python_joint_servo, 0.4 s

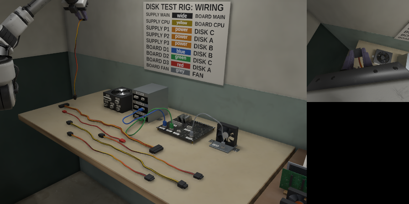R joints -71 107 55 72 -69 -91 148, 795 387 475, 60 39 -70, 54 -84 0, 24. Torso joints 657. Base. Camera 29 -907 549, 66 67 -34, 71 -70 0
arm.servo_j([-1.242, 1.861, 0.961, 1.265, -1.209, -1.581, 2.586])
arm.gripper.move(0.024)
torso.move(0.657)
base.move(0.000, 0.000, 0.000)

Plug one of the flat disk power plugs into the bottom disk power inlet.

arm.servo_j([-1.219, 1.846, 0.984, 1.120, -1.196, -1.506, 2.700])
arm.gripper.move(0.000)
torso.move(0.656)
